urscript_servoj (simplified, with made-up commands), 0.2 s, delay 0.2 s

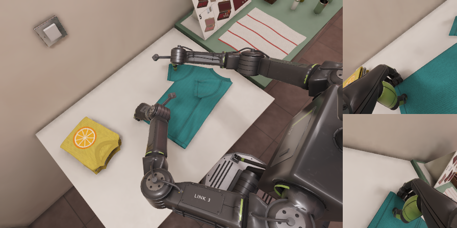R joints 61 11 -56 41 15 -78 84, 671 -240 15, 0 1 -100, 58 -82 -1, 33, tips 15 24 124, 21 71 125, 4 71 125, -13 68 122, -28 70 109. L joints 74 21 -100 74 -137 54 -109, 607 77 15, -1 0 -100, -100 4 1, 33, tips 14 -23 124, 21 -71 125, 4 -71 125, -12 -68 122, -28 -70 109. Torso joints 434. Base. Camera 249 331 942, 27 -32 -91, -82 -57 -4
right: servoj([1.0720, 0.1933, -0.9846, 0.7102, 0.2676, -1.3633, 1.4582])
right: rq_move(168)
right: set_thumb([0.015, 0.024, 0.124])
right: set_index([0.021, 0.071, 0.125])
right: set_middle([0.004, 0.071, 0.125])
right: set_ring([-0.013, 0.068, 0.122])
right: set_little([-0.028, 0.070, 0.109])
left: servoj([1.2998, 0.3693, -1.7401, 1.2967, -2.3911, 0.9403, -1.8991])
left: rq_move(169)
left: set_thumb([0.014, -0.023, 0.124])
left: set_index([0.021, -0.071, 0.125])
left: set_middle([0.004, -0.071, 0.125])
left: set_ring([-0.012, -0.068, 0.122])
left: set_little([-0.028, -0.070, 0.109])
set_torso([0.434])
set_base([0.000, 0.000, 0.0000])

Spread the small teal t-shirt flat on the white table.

right: servoj([1.0617, 0.1962, -0.9873, 0.7351, 0.2612, -1.3785, 1.4705])
right: rq_move(192)
right: set_thumb([0.016, 0.032, 0.123])
right: set_index([0.021, 0.066, 0.125])
right: set_middle([0.004, 0.068, 0.125])
right: set_ring([-0.013, 0.065, 0.122])
right: set_little([-0.028, 0.067, 0.109])
left: servoj([1.2951, 0.3794, -1.7438, 1.3202, -2.4086, 0.9469, -1.8794])
left: rq_move(238)
left: set_thumb([0.016, -0.041, 0.120])
left: set_index([0.021, -0.060, 0.123])
left: set_middle([0.004, -0.064, 0.124])
left: set_ring([-0.012, -0.064, 0.122])
left: set_little([-0.028, -0.065, 0.109])
set_base([0.000, 0.000, -0.0001])
